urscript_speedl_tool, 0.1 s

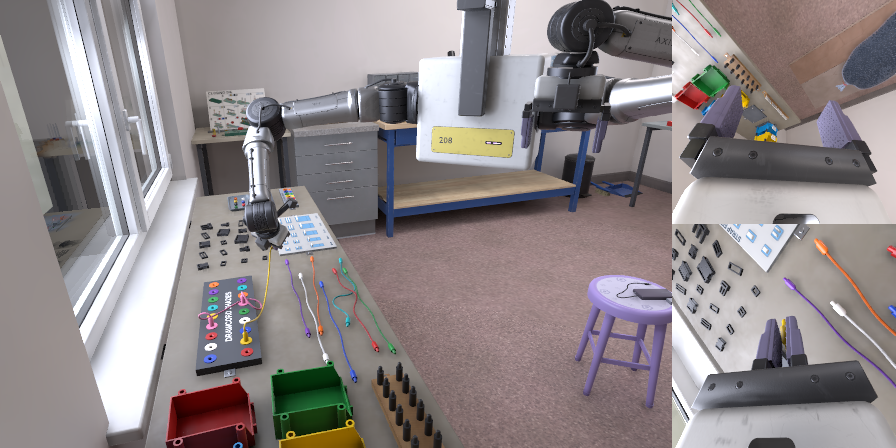R -200 509 1139, 4 73 69, 88 30 -37, 10. L 367 152 706, 0 100 0, 87 0 -49, 94. Base. Camera 634, -1 37 93, 100 4 0

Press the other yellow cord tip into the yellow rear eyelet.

speedl(in_tool([0.004, 0.004, -0.005, -0.18, -0.37, 0.59]), a=5) # right
rq_move(255) # right
speedl(in_tool([0.000, 0.000, 0.000, 0.00, 0.00, 0.00]), a=5) # left
rq_move(0) # left
set_base([0.000, 0.000, 0.00])
